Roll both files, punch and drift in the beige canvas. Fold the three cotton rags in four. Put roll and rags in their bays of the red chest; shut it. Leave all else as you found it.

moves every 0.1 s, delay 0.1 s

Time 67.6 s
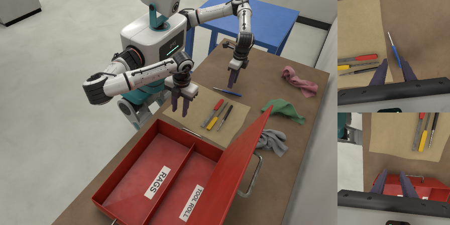C550 R511694413500600500582500443040e441636389 L583710477500600500553500585040e592639551

L504518504500487500500
L503514502500490500500
hold
hold
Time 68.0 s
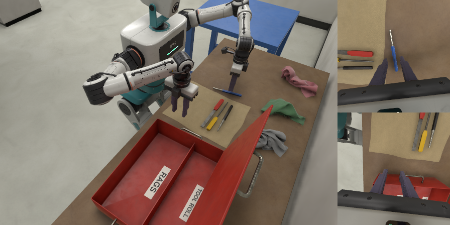C550 R511694413500600500582500443040e441636389 L584716478500600500539500592040e593641552

hold
L500508500
L500515501500500500497
L500519501
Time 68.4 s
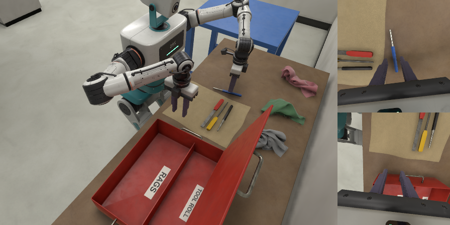C550 R511694413500600500582500443040e441636389 L584719478500600500539500592040e593642552

L500519500
L500517500
L500512500
L500506500
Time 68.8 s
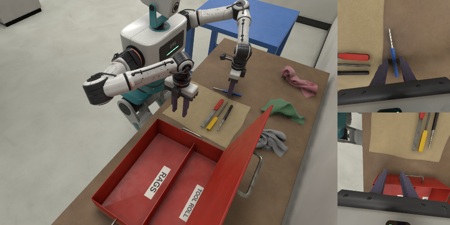C550 R511694413500600500582500443040e441636389 L584726478500600500539500592037e594646551

hold
hold
L500500500500500500487
hold
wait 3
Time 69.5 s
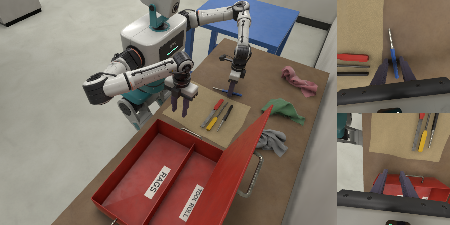C550 R511694413500600500582500443040e441636389 L584727478500600500539500592037e594646551

hold
L500500500500500500476
hold
hold
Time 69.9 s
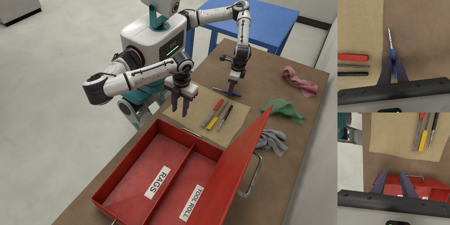C550 R511694413500600500582500443040e441636389 L584727478500600500539500592014e594646551

hold
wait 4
L499490500500504500500
L499480500500507500500
L498474499500508500500e497488501
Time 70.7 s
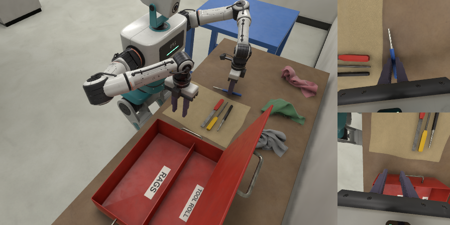C550 R511694413500600500582500443040e441636389 L584724478500600500543500591013e594646551

L497473498500509500500e496486499
L497477498500509500500
L496483498500509500500
L495490497501512500500
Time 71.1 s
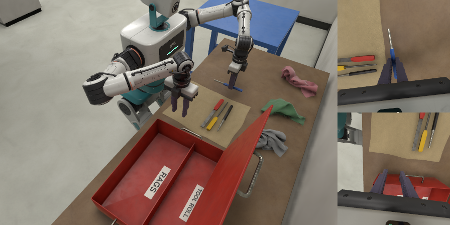C550 R511694413500600500582500443040e441636389 L583714477500600500554500584013e593641552

L493496494501516500500
L491499492500518500500
L489499490500518500500
L486499487500518500500
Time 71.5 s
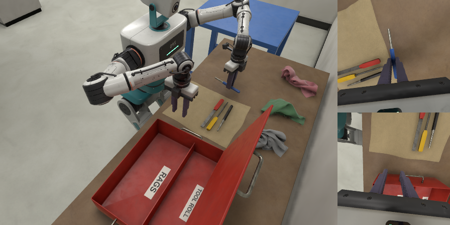C550 R511694413500600500582500443040e441636389 L580712475500600501573500568013e592641549

L484499485500518500500
L483499484499518500500e495497482
L482499482499518500500
L481499481500518500500
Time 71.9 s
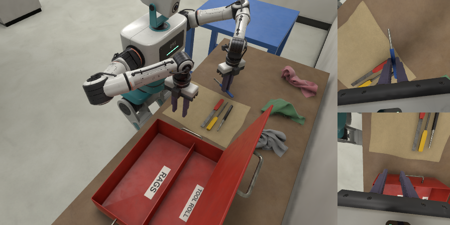C550 R511694413500600500582500443040e441636389 L573712469500600501588500548013e591640541

L480499481500518500500
L479499480500517500500
L480499480499517500500
L480500480499518500500
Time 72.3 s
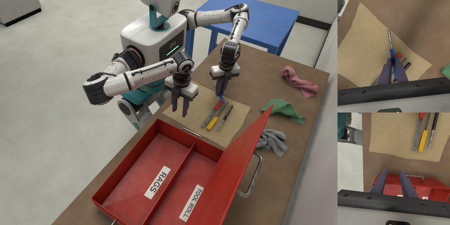C550 R511694413500600500582500443040e441636389 L563711459500600501598499519013e588641531

L481500481500518501500
L482499482500518500500e489500479
L483499483499518500500e489499481
L485499484499518500500e490501483
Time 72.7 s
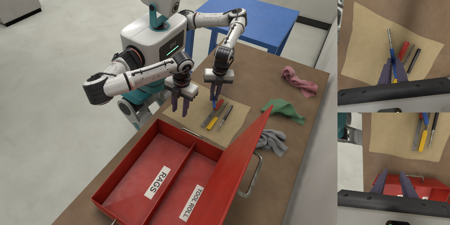C550 R511694413500600500582500443040e441636389 L555711451500600501600500491013e583642521

L487500486500517500500e491503485
L490500488500517500500e492503487
L491501490499517500500e494503490
L493506492499515500500
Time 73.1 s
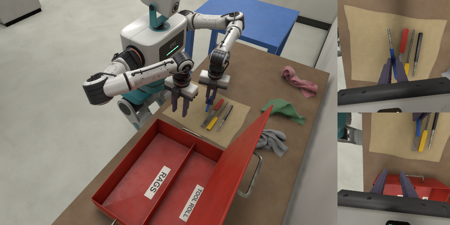C550 R511694413500600500582500443040e441636389 L550711445500600501595500468013e579643514

L496513493500513500500
L497519494500512500500
L498521496500511500500
L499518498500507500500
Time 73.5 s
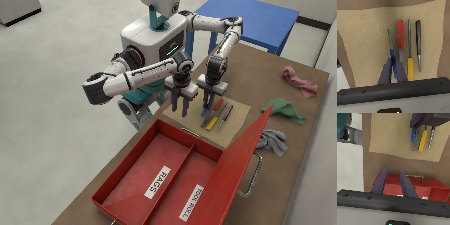C550 R511694413500600500582500443040e441636389 L548717442500600500586500448013e578647511

L500514499
L499511500
L500510500
L500509500
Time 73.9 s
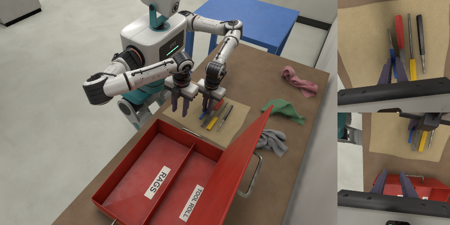C550 R511694413500600500582500443040e441636389 L548724441500600500582500443013e578651510

L500506499
L500503500
L500501500
hold
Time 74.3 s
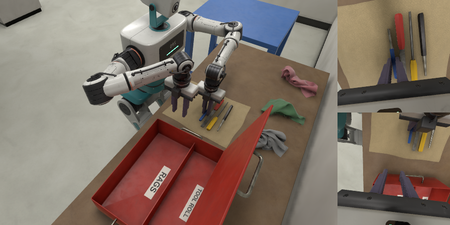C550 R511694413500600500582500443040e441636389 L548727441500600500582500443013e578653509

hold
L500500500500500500510
L500500500500500500506
hold
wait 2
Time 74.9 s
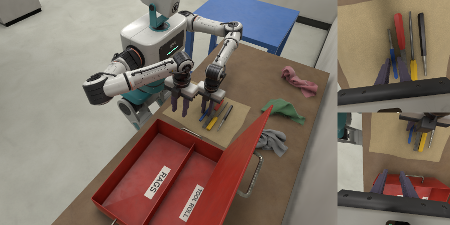C550 R511694413500600500582500443040e441636389 L548727441500600500582500443023e578653509

hold
hold
hold
hold
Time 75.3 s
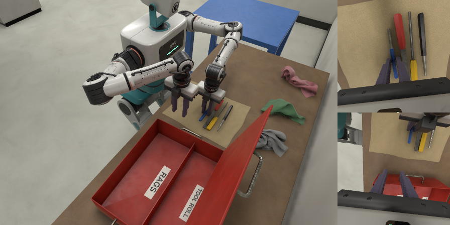C550 R511694413500600500582500443040e441636389 L548727441500600500582500443019e578653509

hold
R501500500 L500496500
R503500499 L500490501e499491501
R507501498 L501483501500500500503
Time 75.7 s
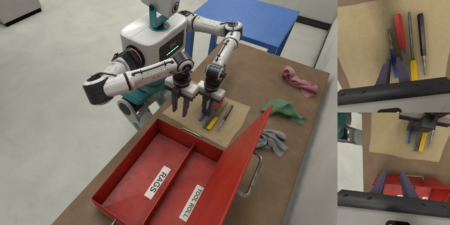C550 R512694413500600500582500443040e441636389 L548726441500600500582500443019e578652509

R510502498 L502477501
R512502497 L503476502
R514503497 L504480502
R518504496 L507488502500500500503
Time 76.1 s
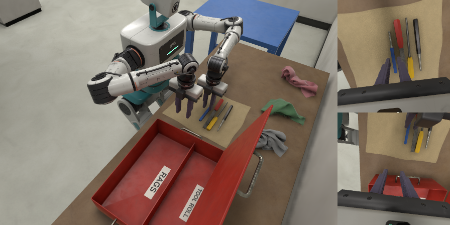C550 R516694412500600500582500443040e445635389 L549716442500600500582500443022e578647511

R522505496 L512495501
R529506495 L520499501500500500503
R535508494e530496504 L528500501
R540511494e535497506 L535501500500500500503
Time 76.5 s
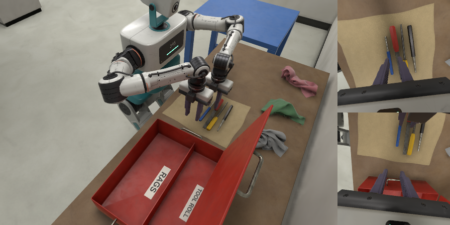C550 R528697410500600500582500443040e454635389 L555714442500600500582500443028e580646513

R544513494e539501508 L540501499
R546514493e541503510 L542500499500500500503
R546515493 L543500499
R543516494 L541500499500500499503
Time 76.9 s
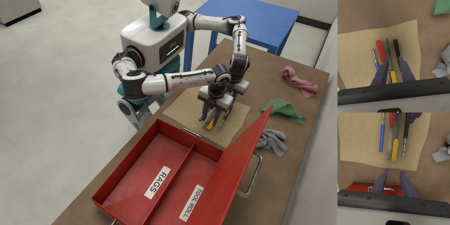C550 R544702408499600500582501443040e471634393 L571714442500600500582500443034e583648516

R540517495 L538500499e500500499
R533516496 L532500499500500499503
R525516497 L525499499
R517517498 L517503500
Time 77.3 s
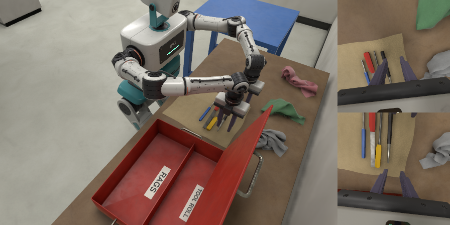C550 R563710405499600500582501443040e487640398 L589714442500600500582500443040e583649517

R511519499 L510509499
R507519499 L506514500
R504518500 L504516500
R503513500e502503501 L503513500
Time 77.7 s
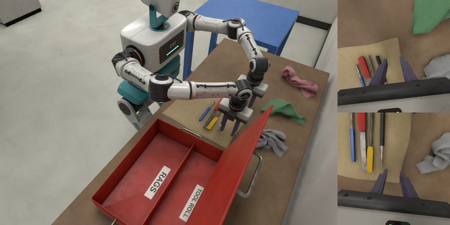C550 R567718405500600500582500443040e493645400 L593718442500600500582500443040e583652516

hold
R500500500 L500501500
hold
hold
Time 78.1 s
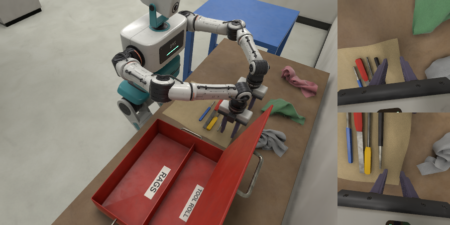C550 R568721405500600500582500443040e493645400 L594721442500600500582500443040e584654516

R500504500 L500505500
R500509500 L500509501
R499512500 L499512501
R499513500 L499512501
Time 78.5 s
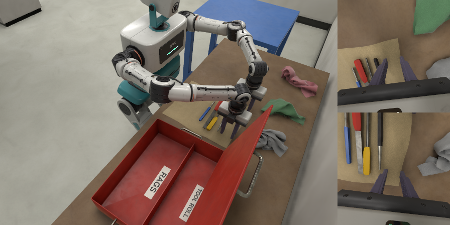C550 R568723405500600500582500443040e493646400 L594723442501600500582500443040e584655516

R500511500 L499511501
R500509500 L499509500
L499505500
R499502500
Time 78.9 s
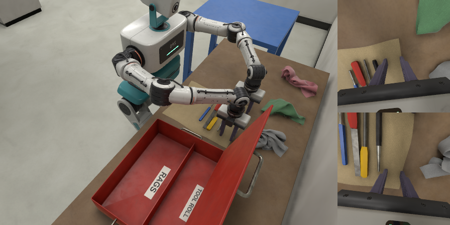C550 R568727405500600500582500443040e494649399 L593727442501600500582500443040e584657517

R500502500
hold
R500502500500500500494 L500502500500500500494
hold
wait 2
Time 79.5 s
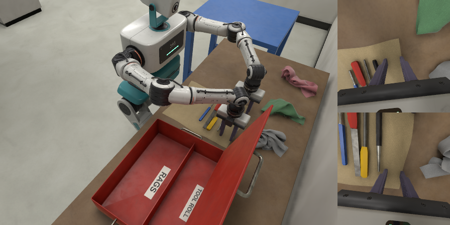C550 R568727405501600500582499443040e493649399 L593727442501600500582499443040e585657517

hold
R500502500
R500502500501500501495 L500502500501500500495
R499502501 L499502501
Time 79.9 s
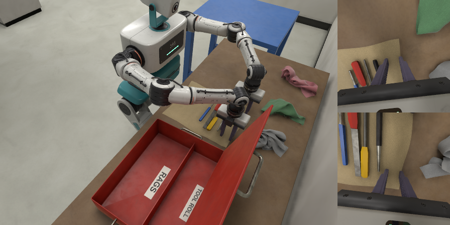C550 R568727405501600500582499443034e493649399 L593727442501600500582499443034e585657517

R498502501500500500495 L498502501500500500495
R498502501 L498502501
R498502501500500501495 L498502502500500501495
R497502502 L498502502
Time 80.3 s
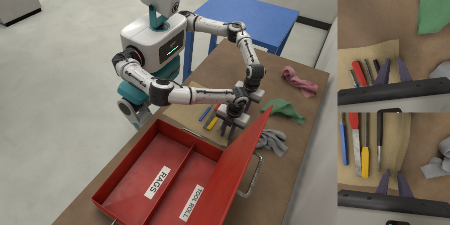C550 R567727405501600500582499443024e493649399 L593727442501600500582499443024e585657517

R497502502500500500495 L498502502501500500495e500498501
R497502502 L497502502e500498501
R497502502501500501494 L497502502501500500494e500498501
hold
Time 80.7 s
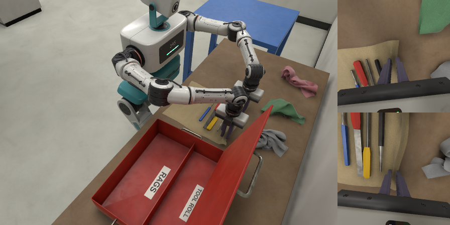C550 R566727406501600500582499443015e492648398 L592727443501600500582499443015e585657518

R498502501 L498502502
R497502502500500500500 L497502502
R496502502 L497502502
R496502502 L496502503
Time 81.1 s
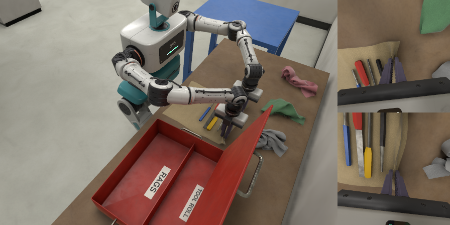C550 R566727407500600500582500443009e492648398 L591727444501600500582499443008e585656518

R496502502 L496502503
hold
R499502501
L499502501500500501495
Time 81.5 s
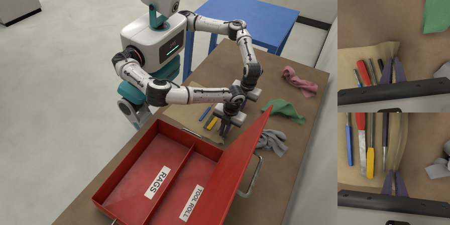C550 R564727407501600500582499443009e490648397 L590727444501600500582499443008e586656519

hold
hold
hold
hold
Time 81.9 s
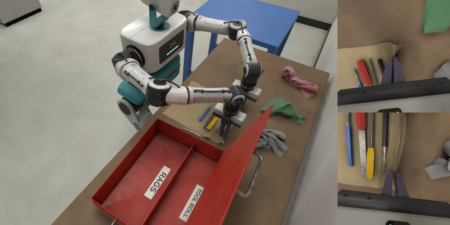C550 R564727408501600500582499443009e490648397 L590727444500600500582499443003e586656520

hold
R499498500498500499500 L499499501499500498500
R498494501497500496500 L499495502498500496490
R497490502497500495500 L498490502497500495500
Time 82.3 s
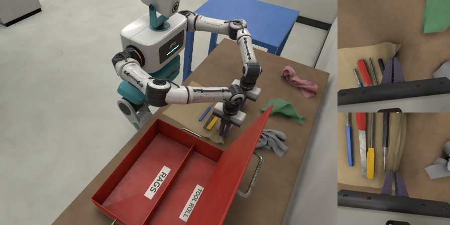C550 R564727408502600498582497443009e490647397 L589727445502600498582497443002e586656520

R496488502497500495500e488487497 L497488502497500495500
R496488502496500495500 L497488502497500495500
R495489503496500495500 L497489503497500495500
R495491503496500494500 L495490503495500494500
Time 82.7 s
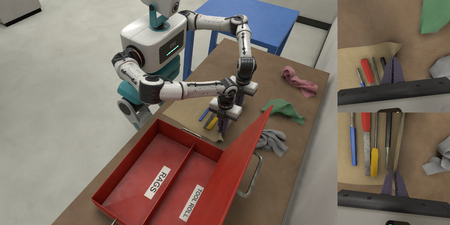C550 R562722409510599493581487443009e484642395 L588722446510599493582488444002e588652524

R494492504495500493500 L494492504494500492500
R493492505494500492500 L493492505494500491500e502487512
R493492505494500491500 L493492506495500491500e501487511
R492494505495500492500 L492494506495500492500e500489508
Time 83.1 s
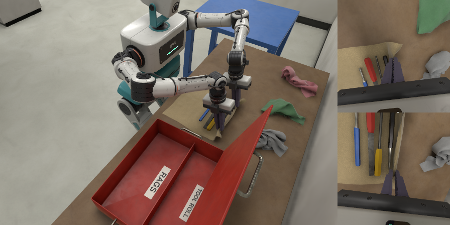C550 R560718411522596484579473445009e478638394 L585718447523596485579473446002e589647530

R491496506495500492500 L491496506494500492500
R491498506494500492500 L491498506494500491500
R490499506494500492500 L491499507495500491500
R490499507494500492500 L490499507495500492500
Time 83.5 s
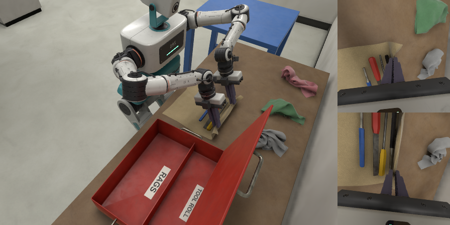C550 R556716413534591476575458448009e471636392 L581716450535590476575457449002e589643533

R490499507494500492500 L490499507494500492500
R490500507494500492500e494497499 L491499507494500491500
R490500506494500492500e496498500 L491500507495500491500
R490500506495500493500e498500499 L490501507496500493500
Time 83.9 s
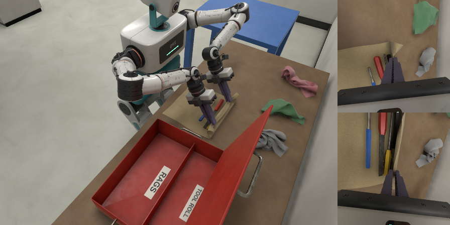C550 R551716417546583468568444453009e467635391 L577716453546583468568444453002e589641534

R490501506496500494500e500501500 L491501506496500494500
R491503506496500495500 L491502506496500494500
R491503506496500495500 L492503507497500494500
R492503505496500495500 L492503506497500495500
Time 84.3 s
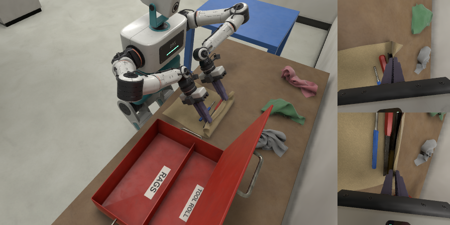C550 R547716419554576463562435457009e467635391 L573716456554575463562434457002e588640531

R493502505496500495500 L492503505496500495500
R495501504497500496500 L495502504496499494500
R497501502498500497500 L496501503497499495500
L497501502498500497500
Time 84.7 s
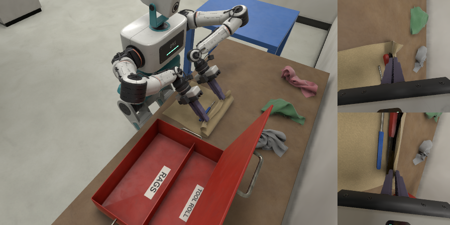C550 R545717421559570459558429460009e470637391 L570717458559569459557428461002e586641526

L499500501
hold
hold
hold
